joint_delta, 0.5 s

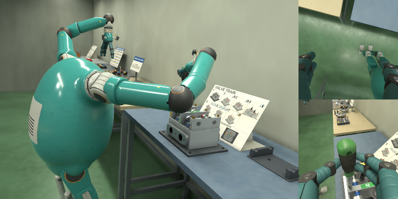R joints 54 84 -15 102 132 -67 54, 457 -227 1224, 30 82 -49, 94 -34 1, 25, tips 0 -22 145, 12 21 146, -12 19 146. L joints 166 97 -131 94 -60 111 -68, 337 429 1255, 0 0 -100, 0 -100 0, 126, tips 0 75 145, 12 -74 147, -12 -74 147. Torso joints 484. Base. Camera -417 -1158 1400, 56 79 -24, 82 -56 7

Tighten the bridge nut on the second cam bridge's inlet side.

R447639494655385716744486t500527488i500477491m500481493 B500500500
